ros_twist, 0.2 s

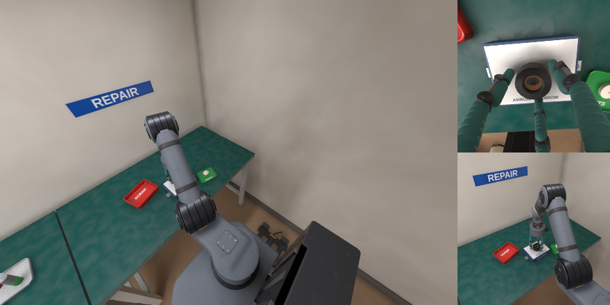R 587 -121 61, 0 0 -100, 62 -78 0, 67. Camera -6 106 809, 48 -55 -69, -76 -65 0

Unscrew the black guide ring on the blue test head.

twist: {linear: {x: 0.001, y: -0.001, z: -0.004}, angular: {x: -0.01, y: 0.03, z: -1.60}}
gripper: {position: 0.048}
